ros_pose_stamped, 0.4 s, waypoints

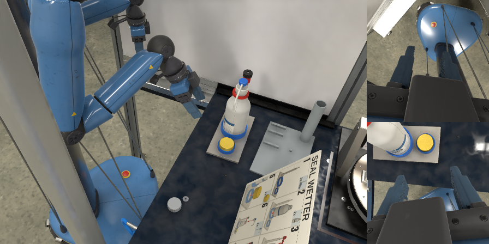R 369 -152 207, 47 -18 -87, -36 -93 0, 70. L 225 214 173, 0 0 -100, 0 -100 0, 42. Base. Camera 168 -837 915, 15 65 -74, 98 -20 2
right_pose: {position: {x: 0.3692, y: -0.1516, z: 0.2073}, orientation: {x: 0.950, y: -0.176, z: 0.255, w: 0.050}}
right_gripper: {position: 0.0699}
left_pose: {position: {x: 0.2247, y: 0.2145, z: 0.1735}, orientation: {x: -1.000, y: 0.000, z: 0.000, w: 0.000}}
left_gripper: {position: 0.0421}
base: {forward: 0.0000, left: 0.0000, turn_left: 0.000}

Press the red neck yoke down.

right_pose: {position: {x: 0.2770, y: -0.1944, z: 0.1843}, orientation: {x: 0.993, y: -0.071, z: 0.090, w: 0.011}}
left_pose: {position: {x: 0.2256, y: 0.2148, z: 0.1737}, orientation: {x: -1.000, y: 0.000, z: 0.000, w: 0.000}}
base: {forward: 0.0002, left: 0.0001, turn_left: 0.000}
